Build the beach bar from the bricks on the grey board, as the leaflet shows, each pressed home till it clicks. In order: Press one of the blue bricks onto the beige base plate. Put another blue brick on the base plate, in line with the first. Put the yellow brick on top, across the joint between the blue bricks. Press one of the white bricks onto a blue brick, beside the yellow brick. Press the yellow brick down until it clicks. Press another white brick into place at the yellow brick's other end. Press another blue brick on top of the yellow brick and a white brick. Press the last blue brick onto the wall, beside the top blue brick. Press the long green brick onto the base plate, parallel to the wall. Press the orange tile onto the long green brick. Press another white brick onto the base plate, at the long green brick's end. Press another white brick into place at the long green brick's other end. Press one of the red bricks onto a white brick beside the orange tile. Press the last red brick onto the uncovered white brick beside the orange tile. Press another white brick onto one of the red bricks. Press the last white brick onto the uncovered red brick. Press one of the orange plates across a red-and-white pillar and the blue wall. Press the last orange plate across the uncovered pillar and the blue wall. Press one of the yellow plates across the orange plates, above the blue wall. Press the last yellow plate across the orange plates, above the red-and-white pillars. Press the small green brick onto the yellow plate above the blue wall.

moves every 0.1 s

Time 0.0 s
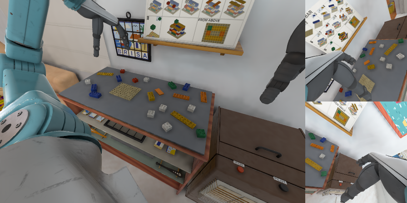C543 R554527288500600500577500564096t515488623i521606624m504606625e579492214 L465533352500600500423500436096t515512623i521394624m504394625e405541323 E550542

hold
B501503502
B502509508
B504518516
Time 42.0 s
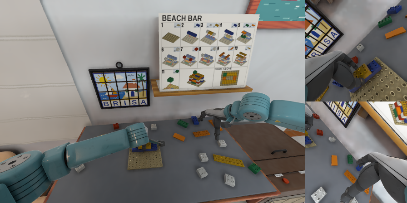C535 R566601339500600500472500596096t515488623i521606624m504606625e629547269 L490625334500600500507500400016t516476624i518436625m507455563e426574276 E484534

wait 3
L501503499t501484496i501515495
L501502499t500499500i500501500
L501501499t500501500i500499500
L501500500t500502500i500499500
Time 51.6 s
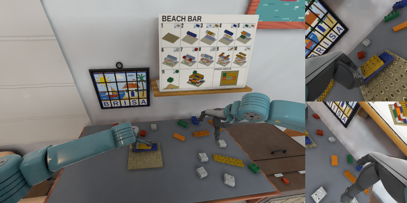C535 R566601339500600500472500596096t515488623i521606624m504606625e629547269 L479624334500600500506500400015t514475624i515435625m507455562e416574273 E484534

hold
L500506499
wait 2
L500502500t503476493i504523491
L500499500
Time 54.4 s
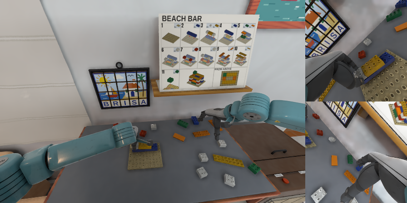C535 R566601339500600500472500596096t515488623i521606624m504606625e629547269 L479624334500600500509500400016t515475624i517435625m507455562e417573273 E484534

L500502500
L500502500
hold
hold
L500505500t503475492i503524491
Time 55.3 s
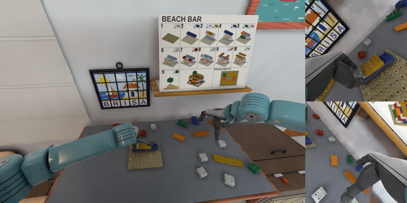C535 R566601339500600500472500596096t515488623i521606624m504606625e629547269 L479624334500600501509501400015t515475624i515435625m507455562e417574273 E484534

hold
L499509500
L500506499
L501506499
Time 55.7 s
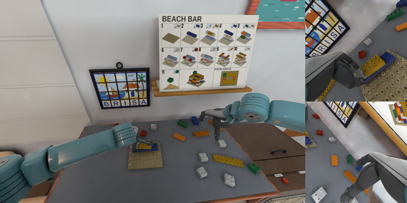C535 R566601339500600500472500596096t515488623i521606624m504606625e629547269 L479624334500600501510501400015t515475624i520435625m507455562e417574273 E484534

hold
hold
L501503499t502476493i499523491
L501499499
L501498499t502478493i499522492
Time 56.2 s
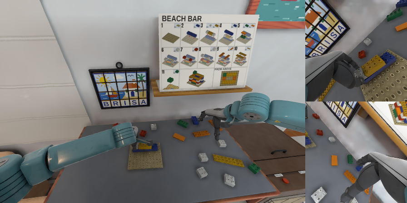C535 R566601339500600500472500596096t515488623i521606624m504606625e629547269 L479624334500600500510500400015t515475624i520435626m507455562e416573273 E484534

L501498500i499521492
hold
Lt503479494
hold
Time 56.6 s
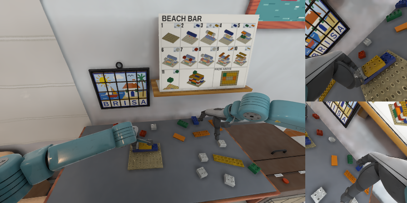C535 R566601339500600500472500596096t515488623i521606624m504606625e629547269 L479623334500600500510500400016t515475624i516435625m507455562e417573273 E484534

hold
L500500500500502500500
L501501500500503500500t501479494
hold
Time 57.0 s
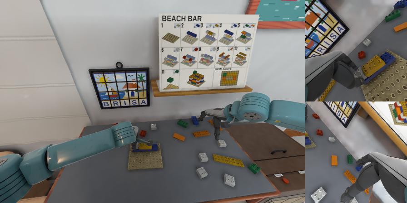C535 R566601339500600500472500596096t515488623i521606624m504606625e629547269 L479623334500600500507500400016t515476624i515435625m507455562e416573273 E484534

L500502500500501500500
L500503500
L500503500
L500502500t500479494
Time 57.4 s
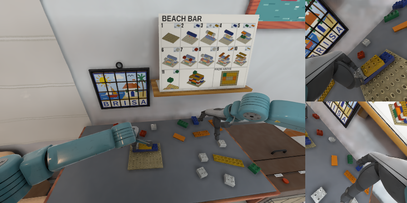C535 R566601339500600500472500596096t515488623i521606624m504606625e629547269 L479624334500600500506500400016t514476624i515435625m507455562e416574273 E484534

hold
hold
L500500500
L500498500
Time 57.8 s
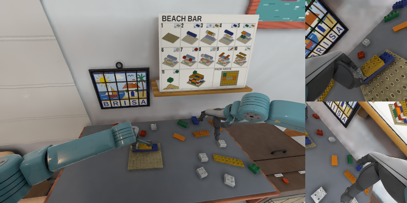C535 R566601339500600500472500596096t515488623i521606624m504606625e629547269 L479624334500600500506500400016t513476624i515435625m507455562e416573273 E484534

L500498500
hold
hold
L500501500
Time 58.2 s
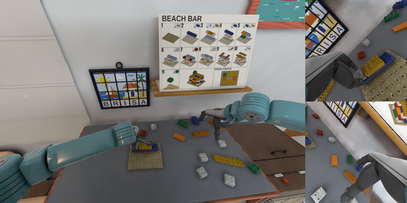C535 R566601339500600500472500596096t515488623i521606624m504606625e629547269 L479623334500600500506500400016t512476624i515435625m507455562e416573273 E484534

L500503500
L500503500
Lt501480494
hold
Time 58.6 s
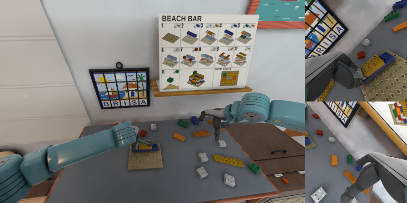C535 R566601339500600500472500596096t515488623i521606624m504606625e629547269 L479624334500600500506500400016t511476624i515435625m507455562e416574273 E484534

hold
L500499500
L500497500
L501497499500498500500
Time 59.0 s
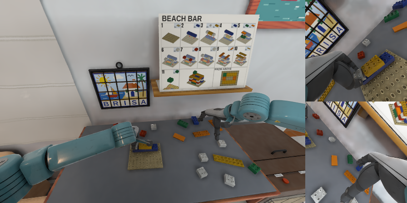C535 R566601339500600500472500596096t515488623i521606624m504606625e629547269 L479623334500600500507500400016t509476624i515436625m507455562e416573273 E484534

L501499499500497500500
hold
L500500500
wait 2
L500500500500498500500
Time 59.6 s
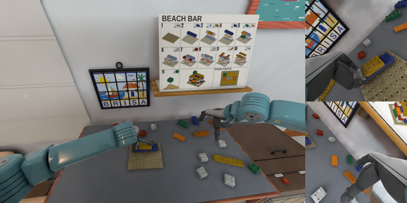C535 R566601339500600500472500596096t515488623i521606624m504606625e629547269 L479623333500600500509500400016t509476624i515436625m507455562e417574273 E484534

L499500500500495500500e502498502
L498501500500492500500t504479495
L497501501500491500500
L497501500500492500500
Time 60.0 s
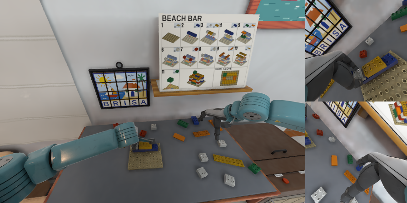C535 R566601339500600500472500596096t515488623i521606624m504606625e629547269 L479623333500600500519500402016t509476624i515436625m507455562e418573274 E484534

L498500500500494500500
hold
hold
L501501501
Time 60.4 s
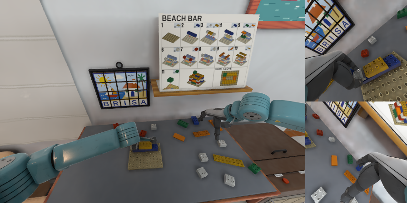C535 R566601339500600500472500596096t515488623i521606624m504606625e629547269 L478623333500600500524500403016t509476624i515436625m507455562e419574274 E484534

L503502501
hold
L502501500
Lt505479494
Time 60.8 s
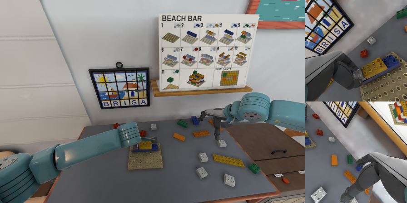C535 R566601339500600500472500596096t515488623i521606624m504606625e629547269 L479624334500600500524500403016t509476624i515436625m507455562e420574274 E484534

hold
L500502500
L500503500
L500503500
hold
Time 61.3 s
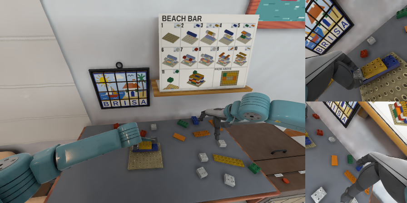C535 R566601339500600500472500596096t515488623i521606624m504606625e629547269 L479624334500600500524500403016t510476624i515436625m507455562e420574274 E484534

L500503500
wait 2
L500501500
L500499500
L501498499500502500500
L501499499500504500500
hold
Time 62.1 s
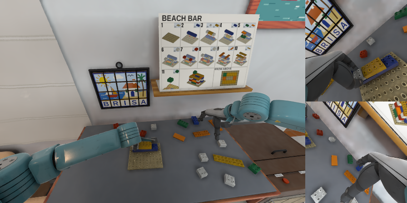C535 R566601339500600500472500596096t515488623i521606624m504606625e629547269 L480624333500600500521500402016t510476624i515436625m507455562e420574274 E484534

L500502500
L501502500
L501503500
hold
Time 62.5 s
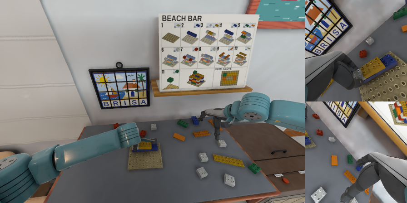C535 R566601339500600500472500596096t515488623i521606624m504606625e629547269 L480624334500600500520500402016t510476624i515436625m507455562e420574274 E484534

hold
L500505500t505476493i504522492
L500509500t505474493i504524491
L500511500t505474492
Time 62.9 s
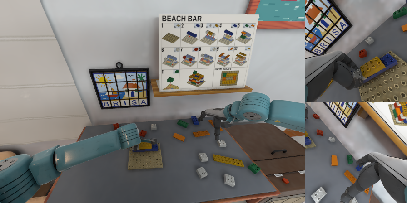C535 R566601339500600500472500596096t515488623i521606624m504606625e629547269 L480625334500600500520500402015t511476624i517436625m507455562e420575274 E484534

L500512500
L500512499
L500511499t507474492
L500507499
L500504499
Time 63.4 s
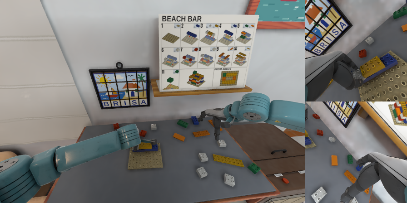C535 R566601339500600500472500596096t515488623i521606624m504606625e629547269 L480625334500600501520501402015t511476624i516436625m507455562e420575274 E484534

L500503499
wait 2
L501503500t503486497i501512496
L501502500t499500500i500501500
L500500499t500501500i500499500
L501499499t500502500i500499500
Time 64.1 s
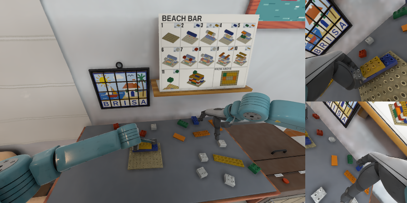C535 R566601339500600500472500596096t515488623i521606624m504606625e629547269 L480625334500600500520500402018t510478624i516435625m507455562e420575274 E484534

L504498500500502500500t501502500i501498500e500495502
L507496500500505500500t500502500i500498500
L510497501500507500500t502505500i500492500m500501504
L512499501500508500500t503504500i499492500m500502507
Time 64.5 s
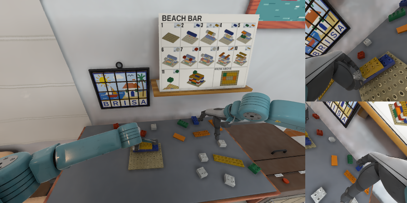C535 R566601339500600500472500596096t515488623i521606624m504606625e629547269 L482624334500600500514500401022t511480624i516431625m507455563e421573274 E484534

L511500501500507500500t504502500m499501508
L509500500500506500500i499497500m499501507
Lm499500505
Lm500500504
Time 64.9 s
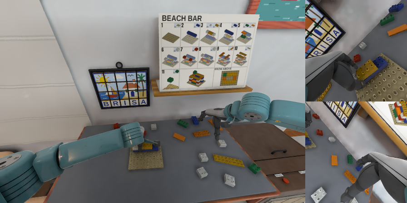C535 R566601339500600500472500596096t515488623i521606624m504606625e629547269 L486624334500600500506500400027t514482624i515425625m506457572e422573275 E484534

hold
hold
Lt501495501i500504500
hold
Li500504500
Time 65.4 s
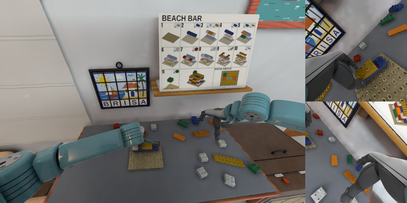C535 R566601339500600500472500596096t515488623i521606624m504606625e629547269 L486624334500600500506500400022t515479624i515427625m506457574e422573275 E484534

Lt500495500i500504500
Lt500500499i500504500
Lt500501500i500504500
Lt500502500i500504500
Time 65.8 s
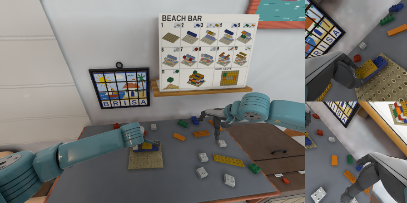C535 R566601339500600500472500596096t515488623i521606624m504606625e629547269 L486624334500600500506500400018t515477624i516431625m506457574e422573275 E484534

Li500505500
Li500505500
Lt500494499i500504499
Lt501482496i502515495m500500498
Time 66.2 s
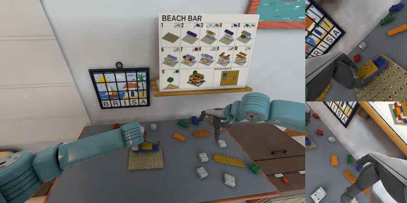C535 R566601339500600500472500596096t515488623i521606624m504606625e629547269 L486624334500600500506500400019t515479625i515434626m506457574e422573275 E484534

Lt503471491i504525490m500500497
L500502500t503469489i505528488
L500506500t503469489i505529487m500500497
L500510500i505529488m500500497
L500513500i505528488m500500497
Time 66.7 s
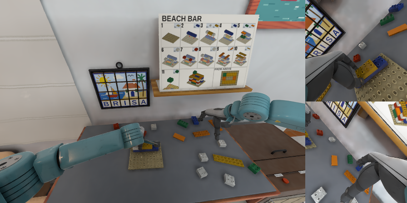C535 R566601339500600500472500596096t515488623i521606624m504606625e629547269 L486625334500600501506501400015t515476624i515436625m506456570e422574275 E484534

L500512500m500500497
L501511500
L501508500m500500497
L502503500
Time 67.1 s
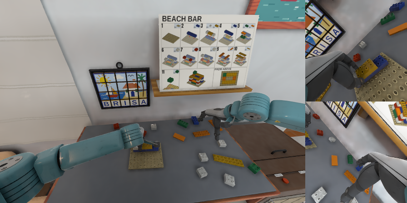C535 R566601339500600500472500596096t515488623i521606624m504606625e629547269 L485625334500600500507500400015t516476624i518436625m506456566e422574275 E484534

L502501500m500500497
L502501499500501500500
hold
Lm500499498
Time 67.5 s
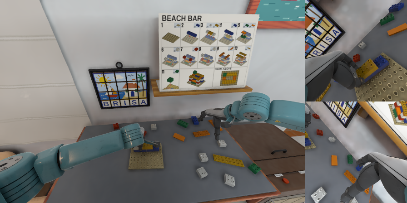C535 R566601339500600500472500596096t515488623i521606624m504606625e629547269 L486625334500600501506501400015t516476624i518436625m506456563e422574275 E484534

L500502500
Lt501476493i501522492m500499499
L500501500t501492498i500508498m500500501
L500500500t500501500i500499500m500501501
Lt500501500i501499500m500501501
L500498500t500502500i501498500
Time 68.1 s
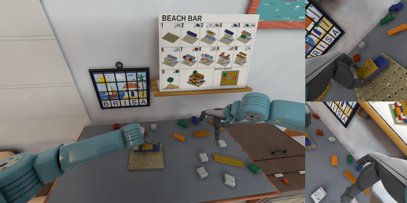C535 R566601339500600500472500596096t515488623i521606624m504606625e629547269 L486625334500600500506500400018t516478624i518434625m506456564e422574275 E484534

L500494500t500502500i501498500
L501489500t500505500i500494500m500500502
L505487500i498493500m500501506
L511488500t499502500m500500506
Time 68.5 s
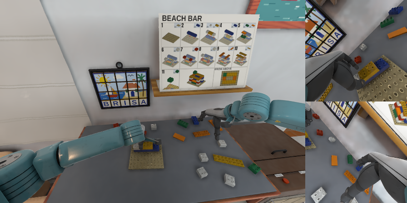C535 R566601339500600500472500596096t515488623i521606624m504606625e629547269 L487621334500600500506500400024t516482624i518429625m506457566e422573275 E484534

L516491501i497497500m500500506e513492507
L518494501m500499505
L512497501m500500504
hold
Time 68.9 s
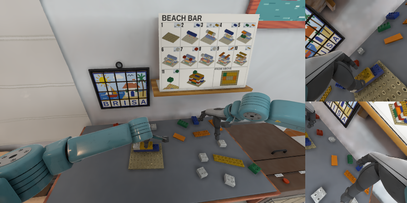C535 R566601339500600500472500596096t515488623i521606624m504606625e629547268 L493618334500600500506500400026t515482624i515426625m506457573e428570277 E484534

hold
hold
hold
L504500500t500496501i500505500
L508501500
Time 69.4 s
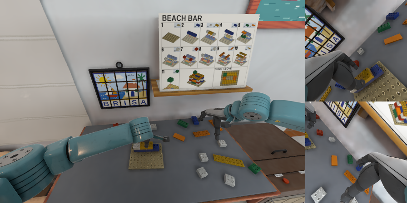C535 R566601339500600500472500596096t515488623i521606624m504606625e629547269 L494618334500600500506500400023t515480624i515428626m506457574e428570278 E484534

L508501500t500495500i500505500
L505501500t500495500i500505500
Lt500495500i500505500
Lt500496500i500505500
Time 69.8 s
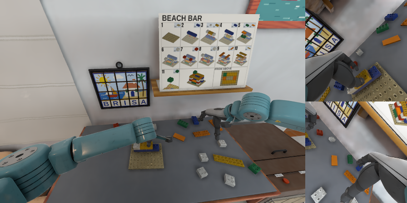C535 R566601339500600500472500596096t515488623i521606624m504606625e629547268 L496619334500600500506500400016t515475625i515433626m506457574e430571278 E484534

L501500500t500495500i500506500
Lt500495500i500506500
Lt500495500i500506500
Lt500495500i501506500
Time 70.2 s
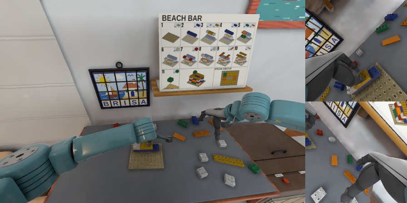C535 R566601339500600500472500596096t515488623i521606624m504606625e629547268 L496619334500600500506500400006t515469625i516440626m506457574e431571278 E484534

Lt500495500i501506500
Lt500495500i501506500
Lt500495500i501506500
L500501500t500495500i501505500
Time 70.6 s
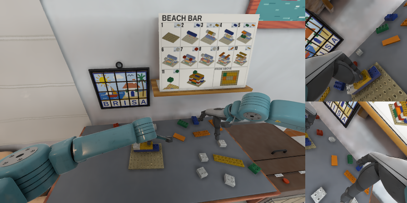C535 R566601339500600500472500596096t515488623i521606624m504606625e629547268 L496619334500600500506500400000t515464625i517446626m506457574e431571278 E484534

L500503500t500495499i500504499
L500506500t500494500
L500509500t500496499i500504499
L500511500t500495499m500500498
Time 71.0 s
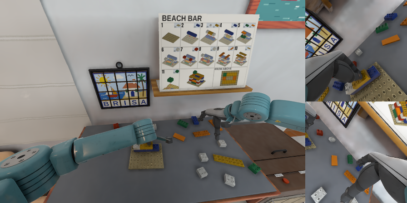C535 R566601339500600500472500596096t515488623i521606624m504606625e629547269 L496620334500600501506501400000t514461625i517450625m506457574e431571278 E484534

L499515500t501491497i501506498
L498519500t504473488i505525488m500500497
L497519501t505468484i506530483m500500497
Lt505471486i505527485m500500497
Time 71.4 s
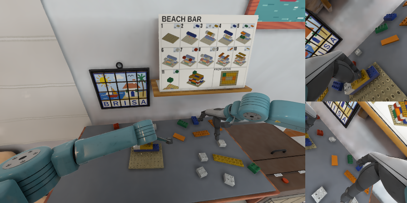C535 R566601339500600500472499596096t515488623i521606624m504606625e629547269 L497621335501600501506501400000t513458624i517451625m506457571e431572278 E484534

L497511501t504478491i504521490m500500497
L497504500t506470486i506528484m500500497
L498502498m500500497
Lt507478491i504520490m500500497
